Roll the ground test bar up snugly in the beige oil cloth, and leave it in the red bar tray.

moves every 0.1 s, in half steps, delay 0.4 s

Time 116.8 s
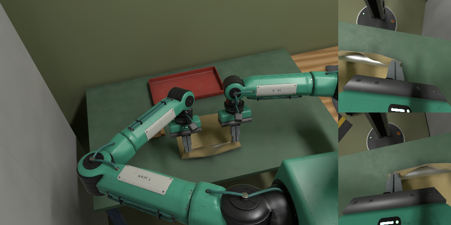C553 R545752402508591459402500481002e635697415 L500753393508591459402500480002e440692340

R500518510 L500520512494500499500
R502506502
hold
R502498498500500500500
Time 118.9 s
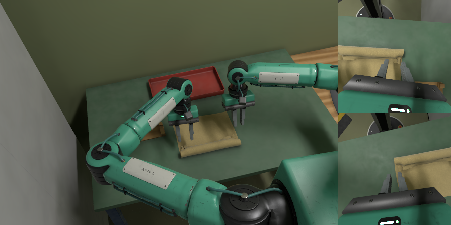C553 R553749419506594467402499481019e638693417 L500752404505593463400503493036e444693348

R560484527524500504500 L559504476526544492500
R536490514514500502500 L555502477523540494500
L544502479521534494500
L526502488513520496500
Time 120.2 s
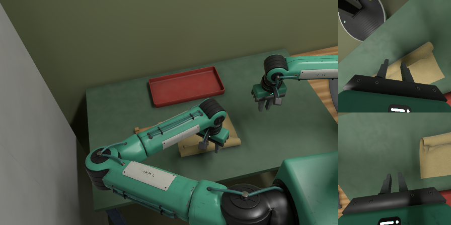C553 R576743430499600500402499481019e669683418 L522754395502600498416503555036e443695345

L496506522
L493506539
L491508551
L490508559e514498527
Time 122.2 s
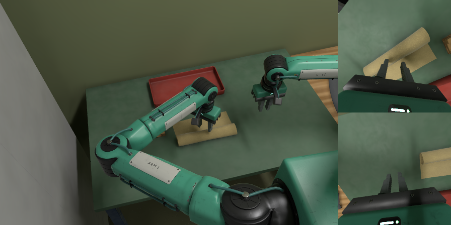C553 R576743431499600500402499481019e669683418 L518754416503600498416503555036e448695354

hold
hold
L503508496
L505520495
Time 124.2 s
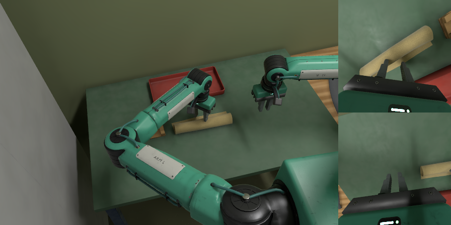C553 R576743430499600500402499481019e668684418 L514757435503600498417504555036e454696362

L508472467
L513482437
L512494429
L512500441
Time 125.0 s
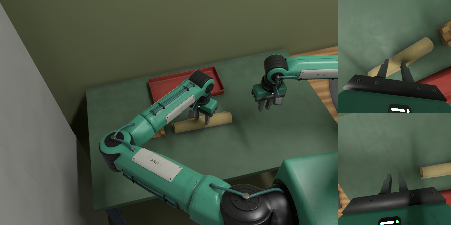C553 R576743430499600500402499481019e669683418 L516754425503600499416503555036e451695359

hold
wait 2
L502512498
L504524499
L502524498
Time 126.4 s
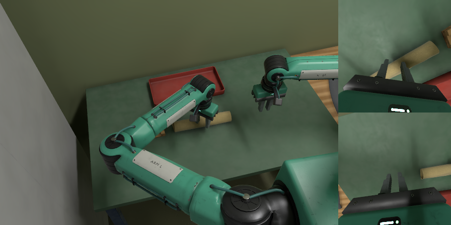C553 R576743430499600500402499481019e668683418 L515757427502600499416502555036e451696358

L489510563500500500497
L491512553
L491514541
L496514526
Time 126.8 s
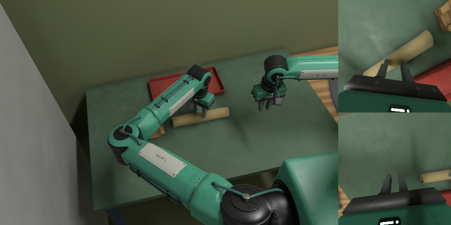C553 R576743430499600500402499481019e668683418 L513757440502600498417503556036e457696365

L498510512
L500492502
L501472496502502500527e496482501
L501468492502512500500
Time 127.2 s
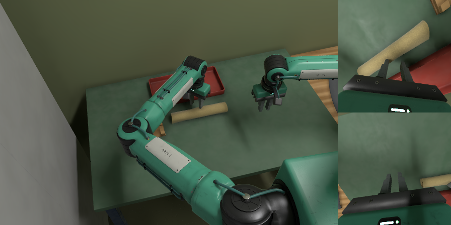C553 R576743430499600500402499481019e668683418 L511757451503600497417504556033e463696371

L504478489502526502500
L504490489502534502500
L504494489502536500500
L504496489502534500500
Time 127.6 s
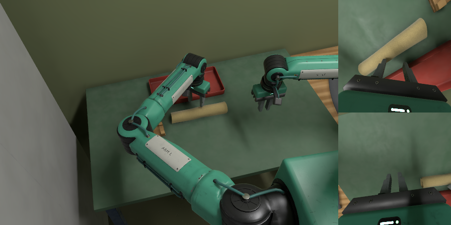C553 R576743431499600500402499481019e669683418 L510754452503600498418504557058e463695372

L504496489502534500500
L504496487502536500500
L504496487502536500500
L504496487502534502500
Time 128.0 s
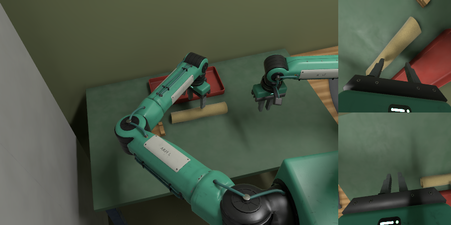C553 R576743431499600500402499481019e669683418 L511753450502600498434502575060e462693371

L504496487502534502500
L504496489502534500500
L504496489502532500500e498494500
L503498492500518500500e501490504
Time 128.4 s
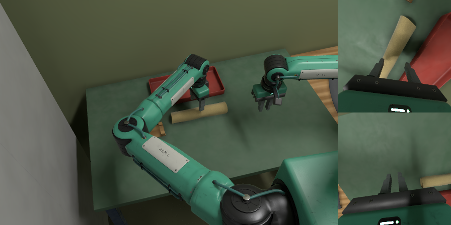C553 R576743430499600500402499481019e669683418 L511752447501600499457501590060e460693370

L503498496500506500500e503498505
hold
hold
hold
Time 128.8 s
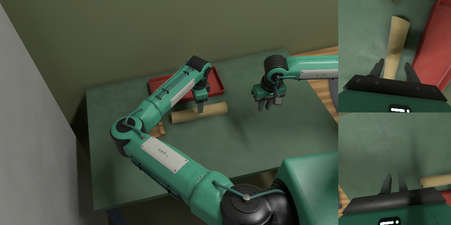C553 R576743430499600500402499481019e669683418 L512752445500600500479500598060e459692369

L500512498500498500508
L500528498
L500536498
L502538498
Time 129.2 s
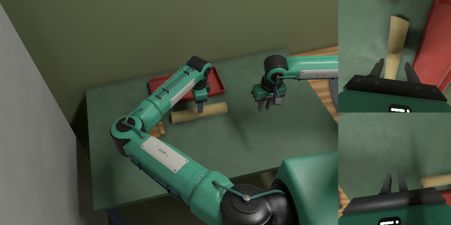C553 R576743430499600500402499481019e669683418 L512752445500600500481500598060e459691369

L502536498
L503532496
L503518496
hold
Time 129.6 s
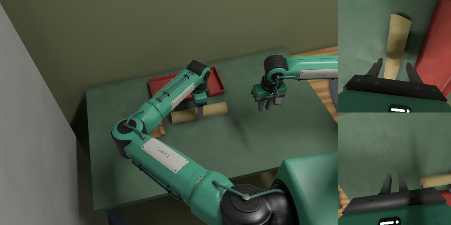C553 R576743430499600500402499481019e669683418 L512758445500600500480500598068e459694369

hold
L500498498500500500460
L500498498500500500460
L502498498500498500460
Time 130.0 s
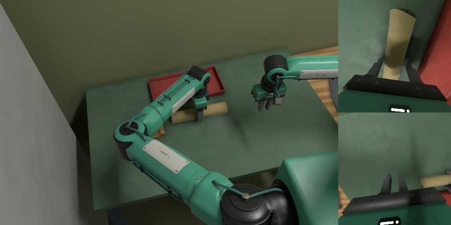C553 R576743430499600500402499481019e669683418 L512764445500600500480500598068e460697369

L502498498502500500460
L502498498500500500490
L502498498500500500490
L502498500500500500490
hold
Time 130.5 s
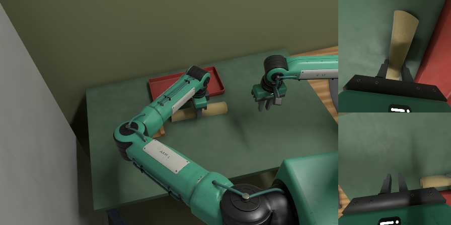C553 R576743430499600500402499481019e669683418 L512764445500600500479500598034e460697369

L502498498
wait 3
L502470498
L502442500
L501414504e497462508
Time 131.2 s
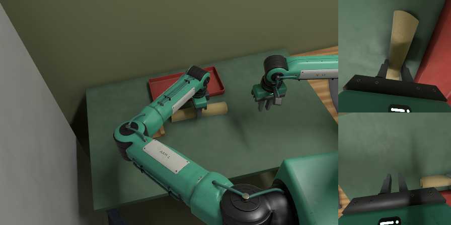C553 R576743430499600500402499481019e669683418 L512764445500600500479500598034e460697369

L498398510e500456512
L490416537502500502500e516466525
L480450566e536480541
L475478583e548488549
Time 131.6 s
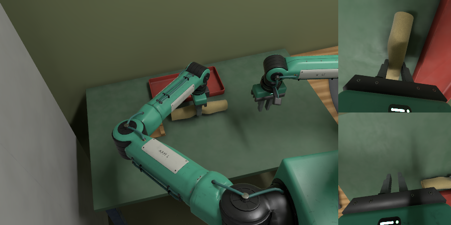C553 R575743431499600500402499481019e669684418 L512758445500600499479501598034e460695369

L472490591e558492553
L472496591e568496554
L473494587e577494558
L476492579e583490557
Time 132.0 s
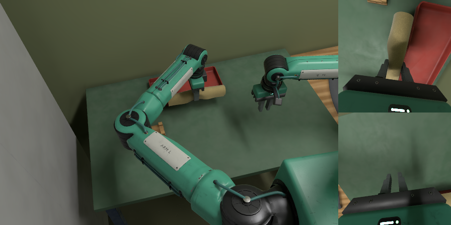C553 R576743430499600500402499481019e669683418 L509745455500600500479500598034e462689373

L480490568502498502500e585492549
L490490537e559496533
Le528498515
hold
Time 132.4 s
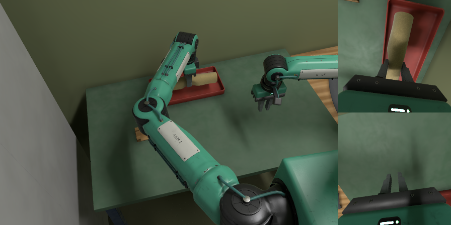C553 R575743431499600500402499481019e669683418 L502746475500600499479501598034e475687384

hold
L503490496
hold
L505502497
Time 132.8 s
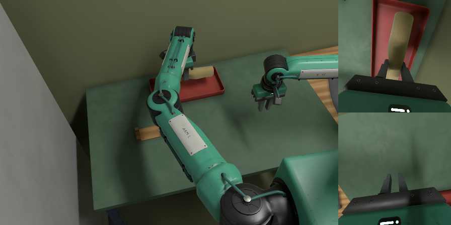C553 R576743431499600500402499481019e669683418 L500746483500600500478500598034e485686390

L503520496
L503536496
L501544496
L501540496
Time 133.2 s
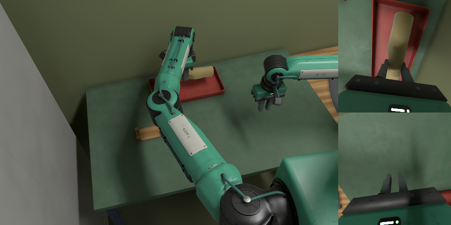C553 R576743431499600500402499481019e669683418 L500746483500600500478500598034e485686390

L503530494
L505518495
L503518494
L501516496500500500512
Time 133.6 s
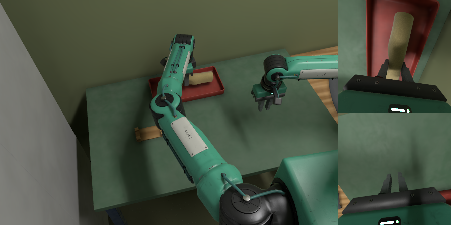C553 R576743431499600500402499481019e669683418 L500756483500600500478500598034e487691390

L501506496
L501506496500500500500e513498504
L501502496
hold
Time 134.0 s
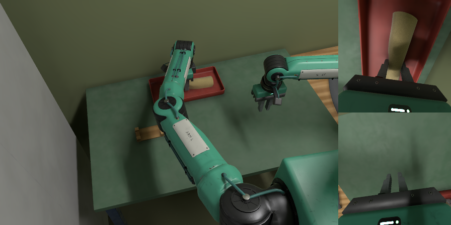C553 R576743430499600500402499481019e669683418 L500762483500600500478500598034e489695390

hold
hold
hold
hold
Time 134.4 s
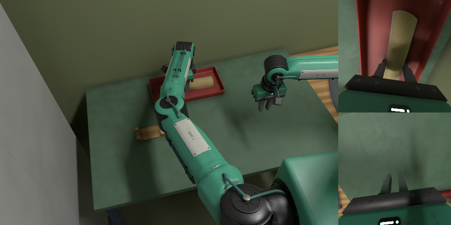C553 R576743431499600500402499481019e669683418 L500764483500600500478500598046e490695390

L501496496
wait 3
L501498496500500500514
hold
hold
L503496496
L503484496
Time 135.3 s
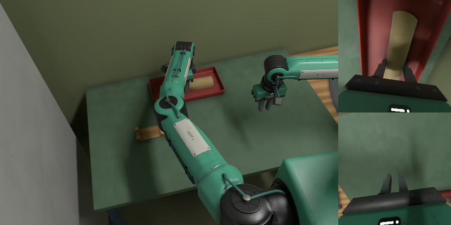C553 R576743430499600500402499481019e669683418 L500763483500600500478500598048e489694390

L501460496
L501438496
L501426494
L504420487
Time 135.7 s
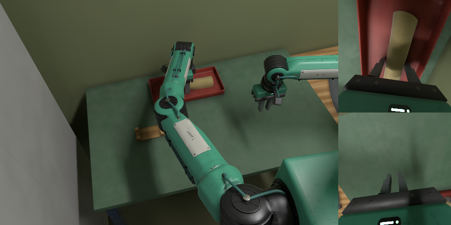C553 R576743430499600500402499481019e669683418 L500763482500600500478500598060e489695390

L506416475
L508424467e466464486
L508440465
L507460473
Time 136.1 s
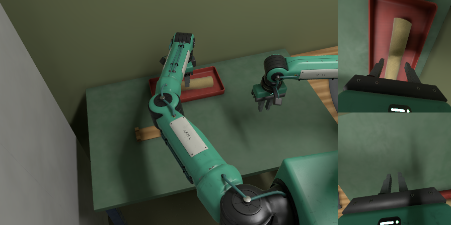C553 R576743430499600500402499481019e669683418 L500750482500600500478500598060e486690390

L504482487
hold
L502498498
hold
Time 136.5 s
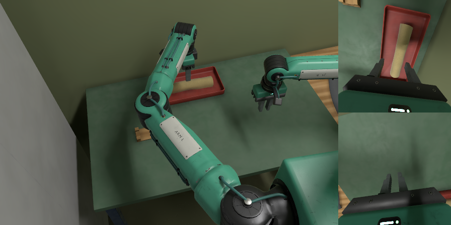C553 R576743430499600500402499481019e669683418 L501736475500600500478500598060e477682386

hold
hold
hold
hold
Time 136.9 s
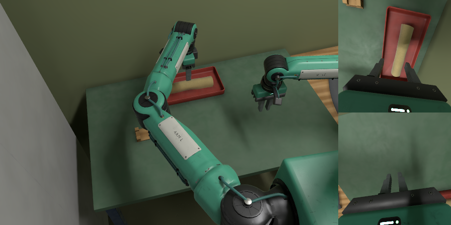C553 R576743431499600500402499481019e669683418 L501735475500600500478500598060e476682385

hold
hold
hold
hold
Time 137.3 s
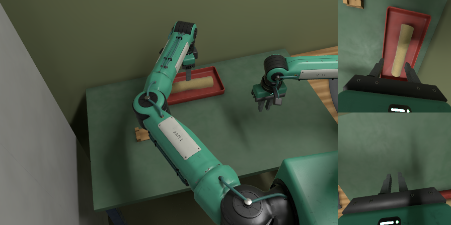C553 R576743430499600500402499481019e669683418 L501735475500600500478500598060e476682385

hold
hold
hold
hold
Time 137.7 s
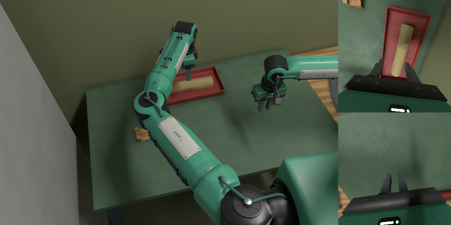C553 R576743430499600500402499481019e669683418 L501735475500600500478500598060e476682385

done
